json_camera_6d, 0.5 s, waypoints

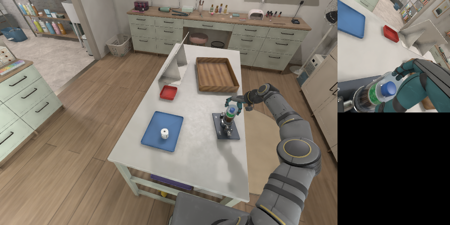R 353 -18 825, 0 68 74, -56 -61 56, 64, tips 13 1 104, 18 78 105, 4 77 105. Base. Head 16 48. Camera 1554, 0 -67 -74
{"arm": {"position": [0.353, -0.018, 0.825], "rotation": [-0.831, 0.412, -0.374, -0.556, -0.612, 0.563], "gripper": 0.064, "thumb": [0.013, 0.001, 0.104], "index": [0.018, 0.078, 0.105], "middle": [0.004, 0.077, 0.105]}, "base": [0.000, 0.000, 0.000], "head": [0.278, 0.837]}

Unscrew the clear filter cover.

{"arm": {"position": [0.354, -0.015, 0.825], "rotation": [-0.823, -0.424, 0.378, 0.568, -0.608, 0.555], "gripper": 0.066, "thumb": [0.013, 0.000, 0.104], "index": [0.018, 0.079, 0.105], "middle": [0.004, 0.078, 0.105]}, "base": [0.000, 0.000, 0.000], "head": [0.278, 0.837]}
